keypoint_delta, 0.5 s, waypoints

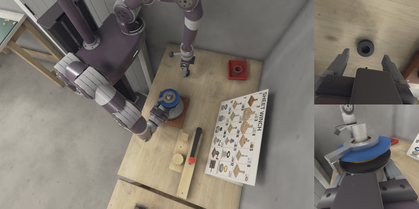R -26 897 378, 59 3 80, 80 -1 -59, 74. L 76 965 623, 0 100 0, -31 0 -95, 86. Base. Camera 1033, -10 92 37, 99 11 0

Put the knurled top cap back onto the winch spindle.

R499512501508498494493499505 L500500500 B500500500
